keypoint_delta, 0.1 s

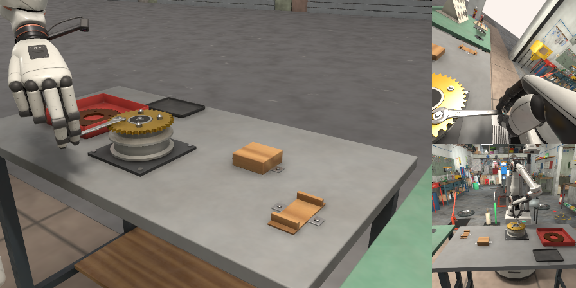R -305 312 794, 7 99 -8, 42 -10 -90, 8, tips 19 55 175, 34 80 179, 9 88 179, -15 61 80, -31 60 72. Base. Camera 409, -1 39 92, 100 1 0

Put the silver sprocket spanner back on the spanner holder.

R497499503501500494495502508t504522491i496484494m499479490r500500500l501500500 B500500500
